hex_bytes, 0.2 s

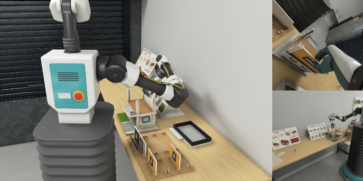R 86 588 1367, -10 95 29, -95 0 -31, 10, tips 15 34 125, 24 58 125, 7 58 125, -10 43 56, -22 42 51. Base. Camera 788, 0 38 92, 100 0 0

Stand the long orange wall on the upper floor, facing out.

7DF8007A4800800800B768067D17F980382F7FF7FF82F7FF8027F38347FF7F5821800800800
